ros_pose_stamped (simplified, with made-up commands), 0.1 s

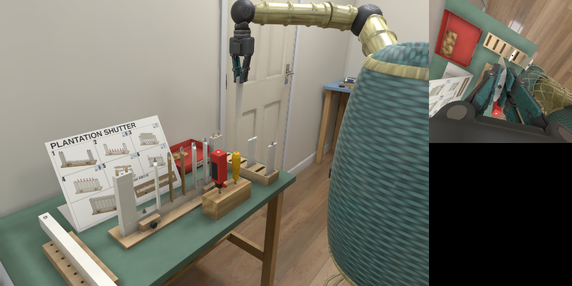R 629 -354 417, 0 -1 -100, -100 -2 0, 11. Base. Camera 114 673 623, 48 -78 -39, -85 -53 0
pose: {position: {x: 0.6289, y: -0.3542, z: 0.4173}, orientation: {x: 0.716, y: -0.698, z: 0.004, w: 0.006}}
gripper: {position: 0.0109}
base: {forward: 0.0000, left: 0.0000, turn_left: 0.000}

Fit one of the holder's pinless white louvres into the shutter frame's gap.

pose: {position: {x: 0.6390, y: -0.3005, z: 0.4219}, orientation: {x: 0.745, y: -0.667, z: 0.004, w: 0.005}}
gripper: {position: 0.0000}
base: {forward: 0.0001, left: 0.0000, turn_left: 0.000}
